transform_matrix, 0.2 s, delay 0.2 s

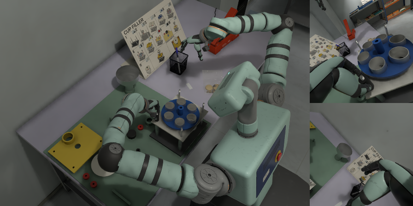R 475 -239 1096, 0 0 -100, 100 0 0, 81, tips 13 -10 103, 18 89 104, 3 90 105. L 471 18 918, -26 -5 -97, -25 97 1, 6, tips 13 -26 104, 13 -53 105, 6 -37 53. Base. Camera -29 643 1993, 40 -49 -78, -78 -62 -1
right matrix: 0.000 1.000 -0.002 0.475 1.000 0.000 0.001 -0.239 0.001 -0.002 -1.000 1.096; gripper: 0.081; thumb: 0.013 -0.010 0.103; index: 0.018 0.089 0.104; middle: 0.003 0.090 0.105
left matrix: -0.933 -0.255 -0.256 0.471 -0.249 0.967 -0.054 0.018 0.261 0.013 -0.965 0.918; gripper: 0.006; thumb: 0.013 -0.026 0.104; index: 0.013 -0.053 0.105; middle: 0.006 -0.037 0.053
base: 0.000 0.000 0.000

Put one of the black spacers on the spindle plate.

right matrix: 0.000 1.000 -0.003 0.475 1.000 0.000 0.001 -0.239 0.001 -0.003 -1.000 1.096
left matrix: -0.933 -0.255 -0.256 0.471 -0.249 0.967 -0.054 0.018 0.261 0.013 -0.965 0.909; gripper: 0.000; thumb: 0.014 -0.034 0.102; index: 0.015 -0.046 0.103
